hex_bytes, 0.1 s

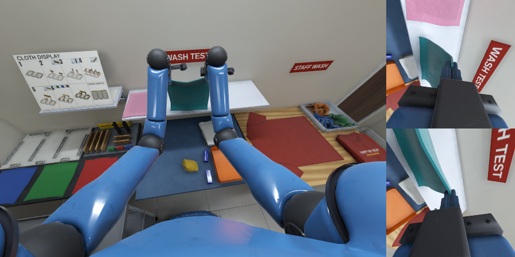R 77 384 646, -4 76 65, -5 -65 76, 3. L -130 384 619, -3 77 64, -4 -64 77, 6. Base. Head -6 52. Camera 1761, 0 79 62, 100 0 0

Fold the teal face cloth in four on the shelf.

802812864800800800FFF808815863800800800FFF800800800800800
